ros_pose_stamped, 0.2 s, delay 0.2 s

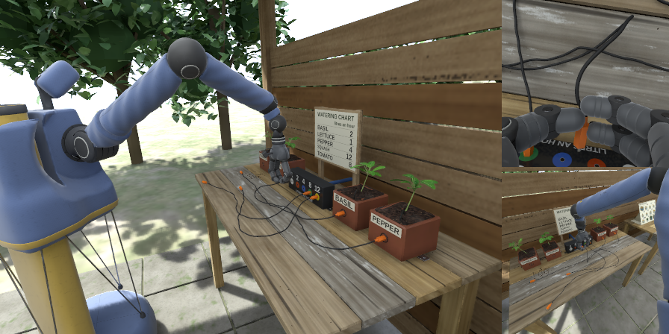R 463 -880 86, -5 -4 -100, 61 79 -6, 0, tips 0 -12 158, 15 4 159, -15 12 161. Base. Camera -628 -1304 524, 85 44 -29, 44 -89 -7
pose: {position: {x: 0.4634, y: -0.8805, z: 0.0862}, orientation: {x: -0.324, y: -0.946, z: 0.027, w: 0.019}}
gripper: {position: 0.0000}
thumb: {thumb_x: 0.0000, thumb_y: -0.0120, thumb_z: 0.1583}
index: {index_x: 0.0152, index_y: 0.0044, index_z: 0.1590}
middle: {middle_x: -0.0152, middle_y: 0.0120, middle_z: 0.1615}
base: {forward: 0.0000, left: 0.0000, turn_left: 0.000}

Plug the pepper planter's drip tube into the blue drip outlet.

pose: {position: {x: 0.4722, y: -0.9191, z: 0.0476}, orientation: {x: -0.323, y: -0.945, z: 0.039, w: 0.025}}
thumb: {thumb_x: 0.0000, thumb_y: 0.0001, thumb_z: 0.1513}
index: {index_x: 0.0152, index_y: -0.0036, index_z: 0.1549}
middle: {middle_x: -0.0152, middle_y: -0.0020, middle_z: 0.1544}
base: {forward: 0.0000, left: 0.0000, turn_left: -0.001}
